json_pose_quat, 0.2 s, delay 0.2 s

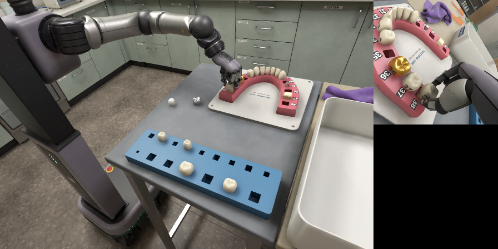R 267 -612 69, -2 4 -100, -8 -100 -3, 14, tips 13 21 105, 13 56 106, 6 38 53, -9 36 47. Base. Camera -313 -862 477, 58 46 -67, 52 -84 -13
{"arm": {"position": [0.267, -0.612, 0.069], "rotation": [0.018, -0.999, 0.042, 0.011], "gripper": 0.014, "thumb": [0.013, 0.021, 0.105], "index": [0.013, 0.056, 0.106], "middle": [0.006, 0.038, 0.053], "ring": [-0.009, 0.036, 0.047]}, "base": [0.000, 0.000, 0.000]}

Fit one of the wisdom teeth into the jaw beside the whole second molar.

{"arm": {"position": [0.267, -0.612, 0.053], "gripper": 0.000, "thumb": [0.015, 0.034, 0.102], "index": [0.015, 0.044, 0.102]}}
